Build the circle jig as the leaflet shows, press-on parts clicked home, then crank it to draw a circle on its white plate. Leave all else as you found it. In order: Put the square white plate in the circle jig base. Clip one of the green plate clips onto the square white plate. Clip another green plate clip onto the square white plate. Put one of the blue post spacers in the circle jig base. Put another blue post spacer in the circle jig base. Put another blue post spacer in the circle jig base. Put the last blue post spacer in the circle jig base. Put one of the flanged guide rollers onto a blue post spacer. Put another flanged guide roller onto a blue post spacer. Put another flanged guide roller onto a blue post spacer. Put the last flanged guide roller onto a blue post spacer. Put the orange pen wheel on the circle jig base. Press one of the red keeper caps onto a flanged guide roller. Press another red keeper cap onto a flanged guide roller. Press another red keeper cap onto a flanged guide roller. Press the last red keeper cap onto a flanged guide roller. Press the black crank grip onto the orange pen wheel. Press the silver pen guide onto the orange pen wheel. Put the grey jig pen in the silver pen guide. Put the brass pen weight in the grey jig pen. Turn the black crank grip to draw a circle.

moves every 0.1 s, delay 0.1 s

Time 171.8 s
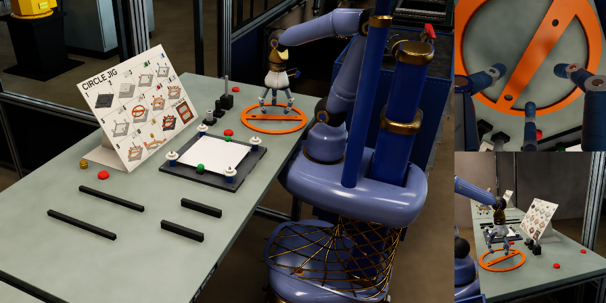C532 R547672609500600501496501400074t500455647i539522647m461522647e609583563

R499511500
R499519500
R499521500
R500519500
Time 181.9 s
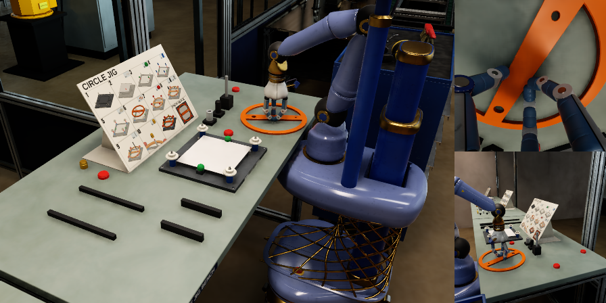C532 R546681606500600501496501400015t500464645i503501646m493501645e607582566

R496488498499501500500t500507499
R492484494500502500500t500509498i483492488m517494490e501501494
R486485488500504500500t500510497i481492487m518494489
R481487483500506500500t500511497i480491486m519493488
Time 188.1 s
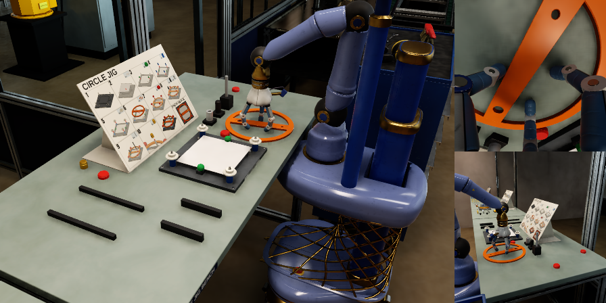C532 R530681592499600500472500404066t500455647i533519647m466519646e599580571

Ri496498500m504498500
Ri496498500m504498500
Ri496498500m504498500
Ri496498500m504498500
Ri496498500m504498500
Ri496498500m504498500
Ri496498500m504498500
Ri496498500m504498500
Ri496498500m504498500
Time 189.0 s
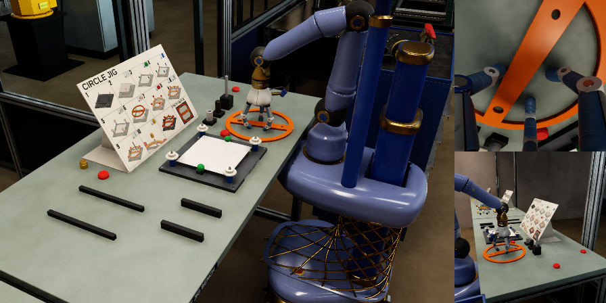C532 R530681593500600500472500404056t500455647i527516646m473516646e599580571

Ri496498500m504498500
Ri496498500
Ri496498500m503498500
Rm503498500
Ri497498500m503498500
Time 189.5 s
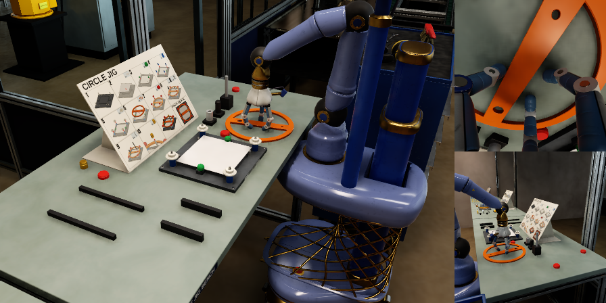C532 R530681593500600500472500404051t500455647i524514646m476514646e599580571

Ri497498500m503498500
Ri497498501m503498501
Ri497498501m503498501
Ri497498500m503498500
Ri496498500m504498500
Ri496498500m504498500
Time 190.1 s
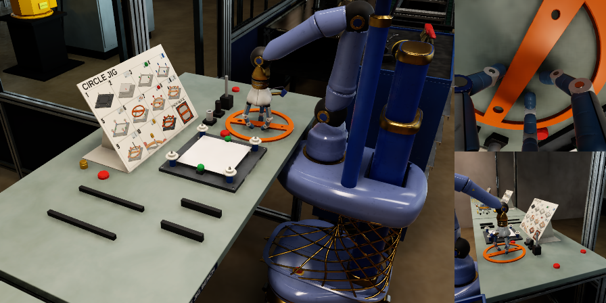C532 R530681593500600500472500404044t500455647i519511646m480511646e599580570

Ri496498500m504498500
Ri496498500m504498500
Ri496498500m504498500
hold
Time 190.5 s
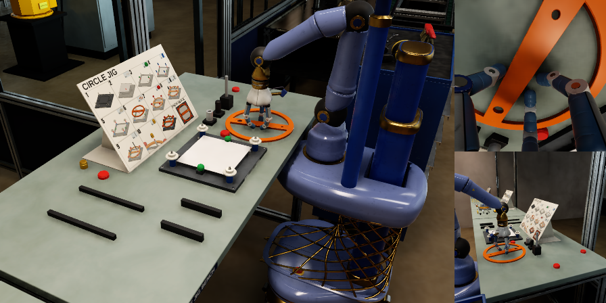C532 R530681593500600500472500404037t500455647i515509646m485509646e599580571

Ri497498500m503498500
Ri497498500m503498500
Ri497498501m503498501
Ri497498501m503498501
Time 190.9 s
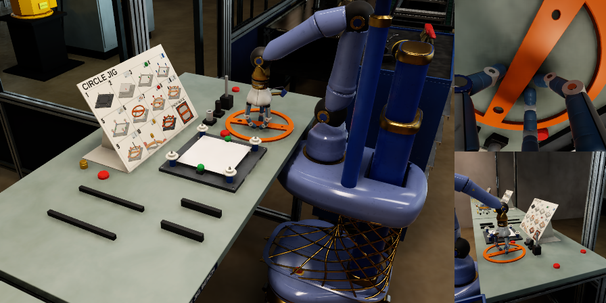C532 R530681593500600500472500404032t500455647i512507646m488507646e599580570

Ri497498501m503498501
Ri496498500m504498500
Ri496498500m504498500
Ri496498500m504498500
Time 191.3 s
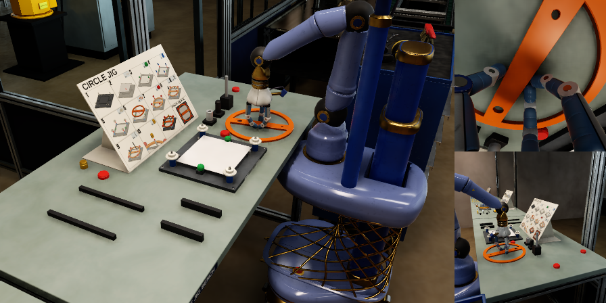C532 R530681593500600500472500404026t500455647i508504646m492504646e599580570

Ri496498500m504498500
Rt500504500i496498498m504498498
Rt500508499i492496495m508496495
Rt500511498i489494492m511494492
Ri489494493m511494493
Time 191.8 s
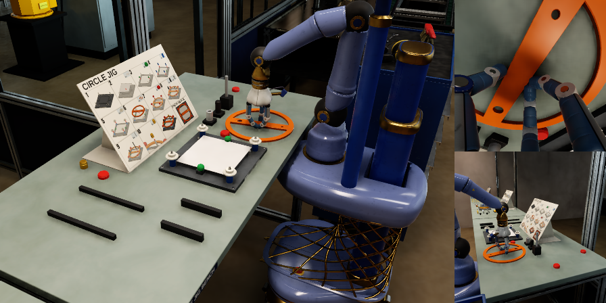C532 R530681593500600500472500404022t500456647i506503646m494503646e599580570

hold
hold
R500500500
R500497500
R500494500
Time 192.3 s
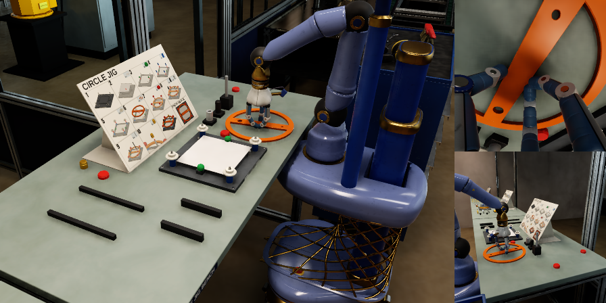C532 R530681593500600500472500404021t500457646i506503646m494503646e599580570

R500493500
R500494501t500502500i492497496m508498496
R500493500t500502500i490497496m510498496
R500492500t500499502i499503502m501503502
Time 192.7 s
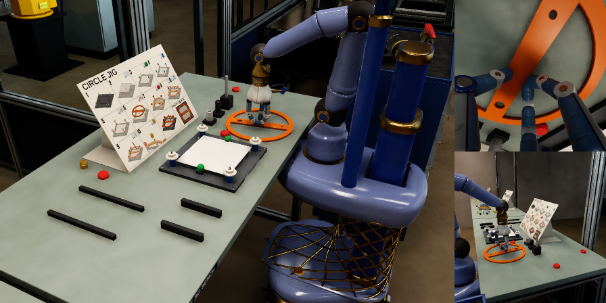C532 R531678593500600500472500404015t500465645i506499645m494499645e600580570

R500493500t500502501i498503501m502503501
R500496500t500502501
Rt500504500
Rt500504500
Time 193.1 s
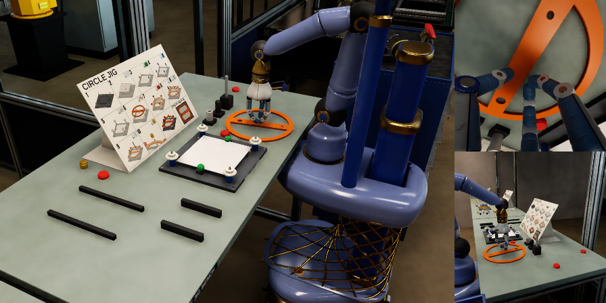C532 R531676593500600500472500404015t500467646i506502647m493502647e601580569

Rt500504500
Rt500504500
Rt500504500
Rt500504500
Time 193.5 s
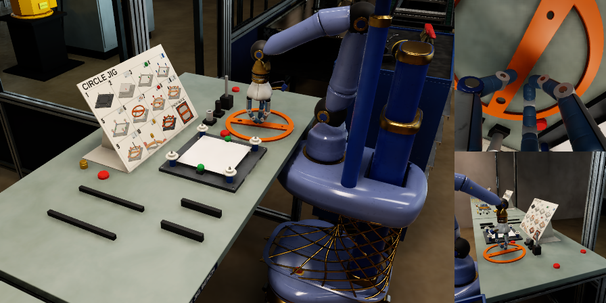C532 R531676593500600500472500404012t500472646i506502647m493502647e601580569

Rt500504500
Rt500504500
Rt500504500
Rt500504500
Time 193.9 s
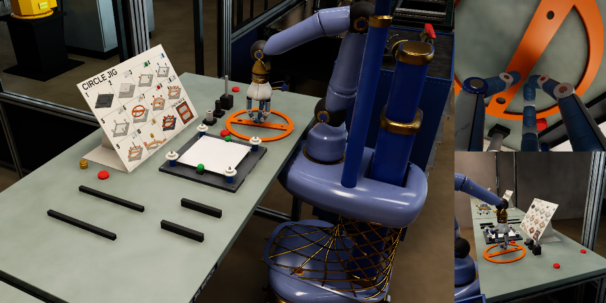C532 R531676593500600500472500404009t500477646i506502647m493502647e601580569

Rt500504500
Rt500504500
Rt500504500
Rt500504500
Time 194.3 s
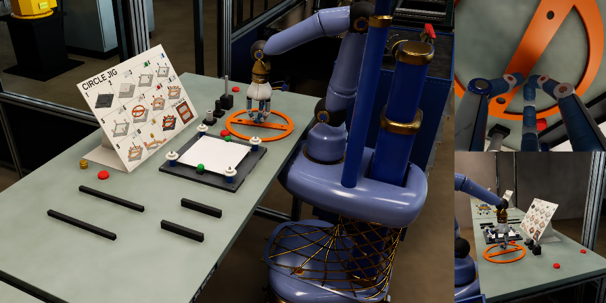C532 R531676593500600500472500404006t500481646i506502647m493502647e601580569

Rt500504500
Rt500504500
Rt500504500
Rt500499500i507506499m493505499
